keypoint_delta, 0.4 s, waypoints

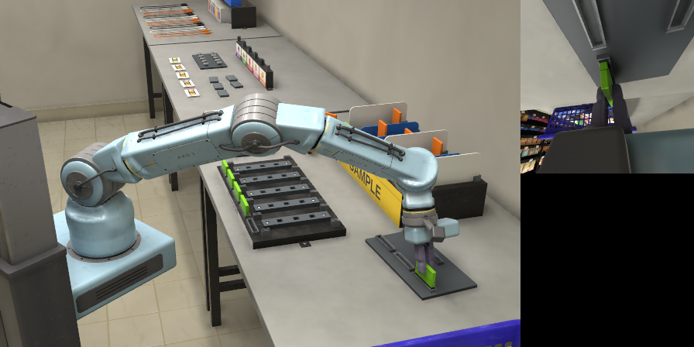R 324 716 1077, 11 94 -32, 94 0 33, 7. Base. Camera 765, 0 42 91, 100 1 0

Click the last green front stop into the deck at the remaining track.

R445464532507501501494500497 B500500500
